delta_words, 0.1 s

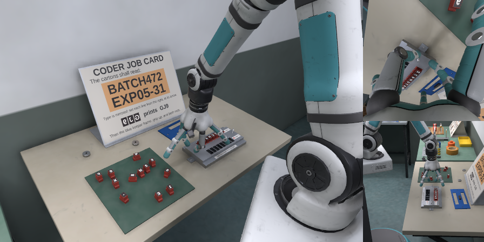R 73 541 681, -1 100 3, -38 -3 92, 91, tips 0 -23 147, 112 -36 129, 12 17 149, -69 95 129, -112 -36 129. Camera 604, 3 55 84, 100 -6 0

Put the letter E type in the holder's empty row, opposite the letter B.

R left 31 down 1 near 55 cw 1 open 1t500500500i500500500m501502500r500500500l500500500
